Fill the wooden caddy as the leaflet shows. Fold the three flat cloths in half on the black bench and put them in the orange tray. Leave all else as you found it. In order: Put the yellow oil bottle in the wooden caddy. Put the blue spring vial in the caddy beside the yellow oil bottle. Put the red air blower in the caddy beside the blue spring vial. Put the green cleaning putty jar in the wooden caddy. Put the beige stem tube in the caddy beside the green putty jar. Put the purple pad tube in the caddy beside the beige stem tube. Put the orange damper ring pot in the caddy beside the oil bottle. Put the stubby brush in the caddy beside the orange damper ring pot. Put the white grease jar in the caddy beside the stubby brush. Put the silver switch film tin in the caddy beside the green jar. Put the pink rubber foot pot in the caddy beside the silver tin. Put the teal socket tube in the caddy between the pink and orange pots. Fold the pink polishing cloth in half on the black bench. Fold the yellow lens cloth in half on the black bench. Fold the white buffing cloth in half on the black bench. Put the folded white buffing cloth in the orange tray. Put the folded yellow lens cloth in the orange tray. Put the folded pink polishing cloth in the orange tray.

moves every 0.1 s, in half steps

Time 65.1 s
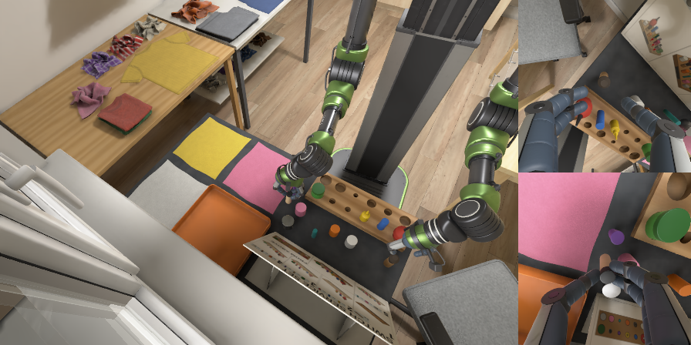C559 R513725362500600499598500482012t500487645i512515646m488516647e563662439 L593711305499600500400499497047t500533646i512468646m488468647e654660381

R531446494500486500500
R544460490500474500500
R558476485502464501500
R568488483502460501500
R576494482502458501500
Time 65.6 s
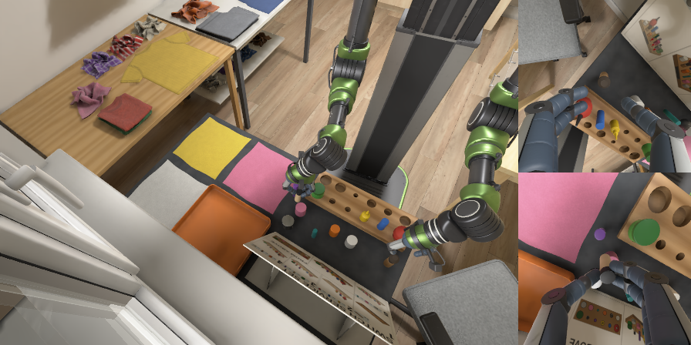C559 R522719360499600500600501500012t500487645i512515646m488516647e566662442 L593711305499600500400499497047t500533646i512468646m488468647e654660381

R579498482500458500500
R579498482500458500500
R578500483498458499500
R578500489500458497500
R578500499500460497500
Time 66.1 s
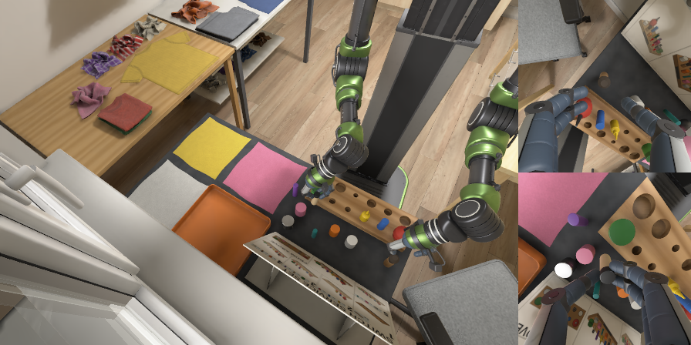C559 R537719356500600500596500527012t500487645i512515646m488516647e568663446 L593711305499600500400499497047t500533646i512468646m488468647e654660381

R576498511498464496500
R575500525497466495500
R569504533495470493500
R562510535495472493500
R544524528
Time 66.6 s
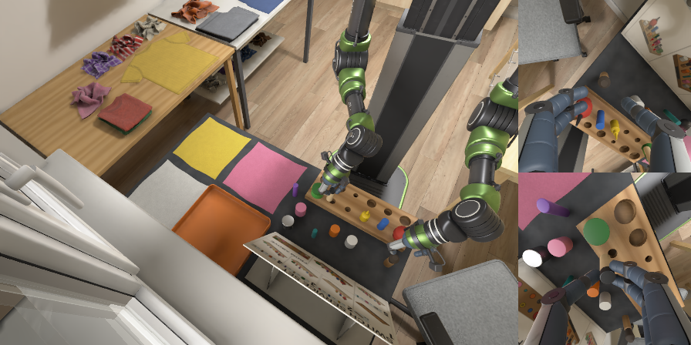C559 R550720361503600498588498547012t500487645i512515646m488516647e569663455 L593711305499600500400499497047t500533646i512468646m488468647e654660381

R529536518498488496500t500509497m500490496
R515540510
R506536505
R503524503498500499500
hold
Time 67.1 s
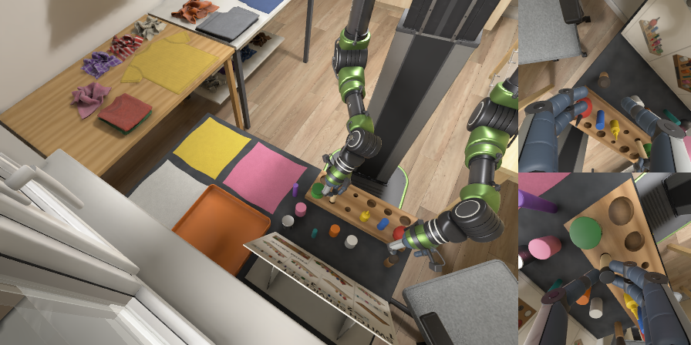C559 R553726362504600498587497550012t500486645i512515646m488515646e569663458 L593711305499600500400499497047t500533646i512468646m488468647e654660381

R500504503
hold
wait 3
R502500501
R502502501
R502506501
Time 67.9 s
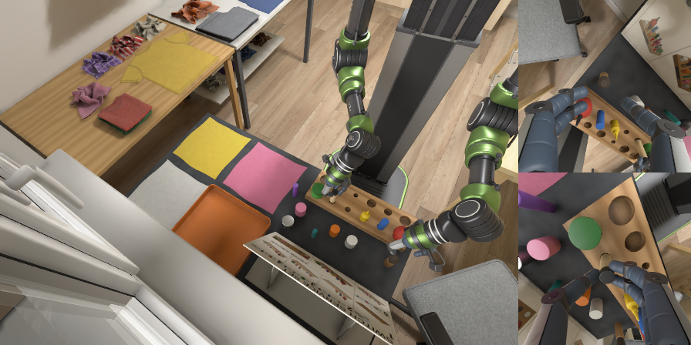C559 R553727362504600497587498550012t500486645i512515646m488515646e569663459 L593711305499600500400499497047t500533646i512468646m488468647e654660381

R500510500
R500512500
R500514500
R502514501
R500514503
